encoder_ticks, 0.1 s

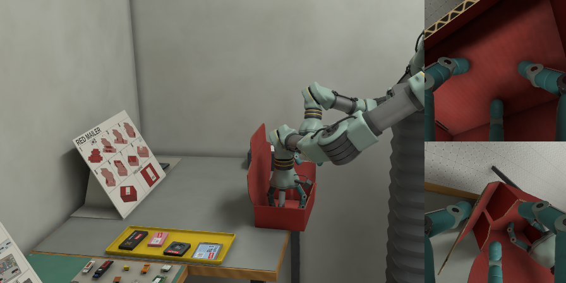R joints 22 34 -19 104 105 -117 -15, 443 -202 901, 4 48 -88, 7 87 48, 62, tips 0 -40 147, 33 20 147, -33 19 146. L joints 54 4 -77 63 84 -98 -7, 508 -7 800, -1 -1 -100, 7 100 -1, 64, tips 0 39 147, 37 -21 147, -34 -17 147. Torso joints 480. Base. Camera 335 1650 1520, 22 -93 -28, -97 -22 -5
2298,2431,1830,3233,3241,711,1882,62,0,-40,147,33,20,147,-33,19,146,2659,2095,1177,2764,3001,935,1963,64,0,39,147,37,-21,147,-34,-17,147,480,0,0,2048

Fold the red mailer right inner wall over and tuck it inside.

2363,2419,1749,3269,3243,687,1996,61,0,-38,146,34,20,146,-33,19,146,2650,2093,1171,2754,2983,948,1958,63,0,41,148,31,-18,147,-35,-21,148,479,0,0,2048
